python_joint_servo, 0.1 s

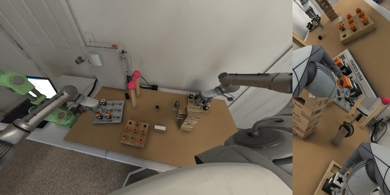R joints 34 90 -67 81 146 -48 -93, 460 -600 70, 0 0 -100, 49 87 0, 17, tips 15 27 134, 16 75 135, 7 47 80, -11 43 71. L joints 46 45 -46 90 96 -76 -65, 612 189 89, 0 1 -100, 26 97 1, 10, tips 16 -32 134, 16 -68 135, 7 -49 68, -11 -47 60. Torso joints 751. Base. Head -18 48. Camera 130 -26 697, 63 -21 -74, -31 -95 0
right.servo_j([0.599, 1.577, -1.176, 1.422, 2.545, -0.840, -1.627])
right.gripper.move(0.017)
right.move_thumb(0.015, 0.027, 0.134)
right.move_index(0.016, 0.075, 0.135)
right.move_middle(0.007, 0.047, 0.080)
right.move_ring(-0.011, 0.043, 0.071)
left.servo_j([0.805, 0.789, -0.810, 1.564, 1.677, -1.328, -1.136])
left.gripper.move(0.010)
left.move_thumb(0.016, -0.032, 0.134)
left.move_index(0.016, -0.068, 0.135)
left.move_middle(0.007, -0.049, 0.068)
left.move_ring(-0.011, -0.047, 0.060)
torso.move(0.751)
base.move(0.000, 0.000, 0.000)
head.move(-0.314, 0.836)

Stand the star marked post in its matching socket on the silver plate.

right.servo_j([0.598, 1.574, -1.176, 1.420, 2.544, -0.839, -1.627])
right.gripper.move(0.011)
right.move_thumb(0.016, 0.031, 0.134)
right.move_index(0.016, 0.070, 0.135)
left.servo_j([0.804, 0.788, -0.811, 1.562, 1.676, -1.327, -1.137])
left.gripper.move(0.000)
left.move_thumb(0.016, -0.032, 0.133)
left.move_index(0.016, -0.069, 0.135)
